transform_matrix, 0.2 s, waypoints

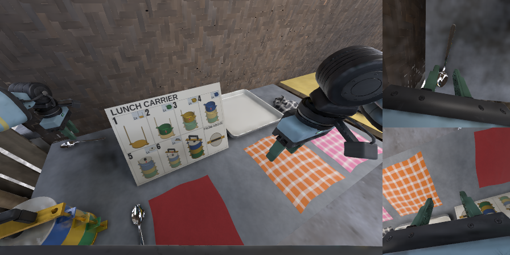R 390 -244 1013, 1 0 -100, -34 94 0, 61. L 579 532 872, 1 -1 -100, -95 -32 0, 31. Base. Head 0 46. Camera 197 0 1306, 70 0 -72, 0 -100 0
right matrix: -0.940 -0.342 0.006 0.390 -0.342 0.940 -0.001 -0.244 -0.005 -0.002 -1.000 1.013; gripper: 0.061
left matrix: 0.316 -0.949 0.006 0.579 -0.949 -0.316 -0.009 0.532 0.010 -0.003 -1.000 0.872; gripper: 0.031
base: 0.000 0.000 0.000
head: 0.001 0.799

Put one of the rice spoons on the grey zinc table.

right matrix: -0.940 -0.342 0.006 0.389 -0.342 0.940 0.000 -0.244 -0.005 -0.002 -1.000 1.014
left matrix: 0.328 -0.945 0.006 0.580 -0.945 -0.328 -0.008 0.533 0.010 -0.003 -1.000 0.862
